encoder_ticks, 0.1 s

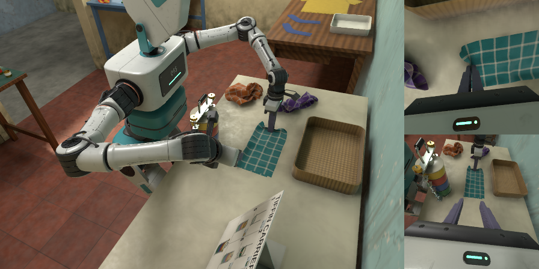R joints 123 69 -113 92 -39 76 -65, 466 -256 229, 8 70 -71, 99 -11 1, 50. L joints 103 28 -116 85 105 -69 47, 520 151 13, 0 -4 -100, -7 -100 4, 4. Torso joints 286. Base. Camera 661 -837 855, -33 67 -66, 92 39 -6
3443,2838,758,3095,1607,2913,1307,50,3216,2371,724,3011,3243,1259,2583,4,286,0,0,2048

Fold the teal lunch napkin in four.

3443,2837,758,3094,1607,2914,1307,50,3213,2366,725,3010,3244,1260,2587,6,286,0,0,2048
